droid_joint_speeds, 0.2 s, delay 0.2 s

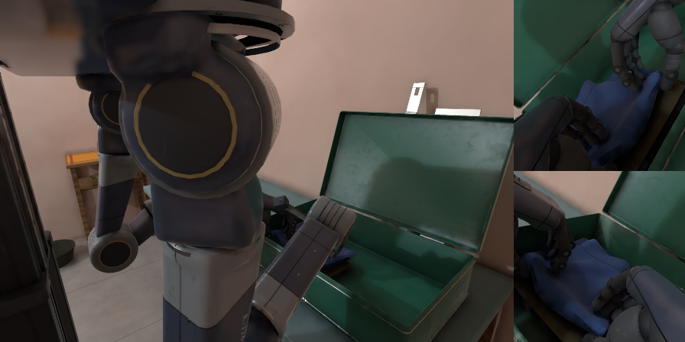R joints 44 -3 -60 108 20 -63 -4, 421 -3 62, 0 35 -94, 92 38 14, 29, tips 14 24 124, 21 68 125, 4 69 125, -13 69 122, -28 69 109. L joints -5 -8 4 115 25 -67 -27, 419 113 63, 12 -14 -98, -87 46 -17, 30, tips 15 -24 124, 21 -69 125, 4 -69 126, -12 -68 122, -27 -68 109. Torso joints 591. Base. Camera -12 -406 450, 54 79 -28, 82 -57 -3

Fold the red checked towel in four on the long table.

[0.00, 0.06, 0.03, 0.21, 0.03, -0.23, 0.08, 0.59, 0.002, -0.003, 0.001, 0.000, 0.009, 0.002, 0.000, 0.001, 0.001, 0.000, 0.004, 0.000, 0.000, 0.007, 0.000, -0.01, 0.06, -0.01, 0.19, -0.05, -0.23, 0.12, 0.59, 0.000, 0.007, -0.001, 0.000, -0.005, -0.001, 0.001, -0.005, -0.001, 0.000, -0.008, 0.000, 0.000, -0.003, 0.000, 0.000, 0.000, 0.000, 0.00]
